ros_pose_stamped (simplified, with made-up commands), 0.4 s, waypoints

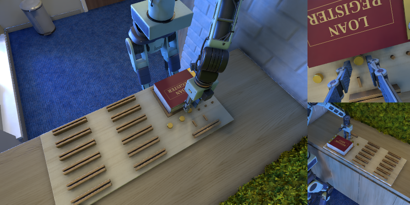R 515 -123 66, 1 0 -100, 1 100 0, 36. Base. Camera 716 -445 687, -41 26 -87, 49 87 3
pose: {position: {x: 0.5154, y: -0.1233, z: 0.0665}, orientation: {x: 0.003, y: 1.000, z: -0.001, w: 0.003}}
gripper: {position: 0.0360}
base: {forward: 0.0000, left: 0.0000, turn_left: 0.000}

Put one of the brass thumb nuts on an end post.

pose: {position: {x: 0.5152, y: -0.1228, z: 0.0432}, orientation: {x: 0.003, y: 1.000, z: -0.001, w: 0.003}}
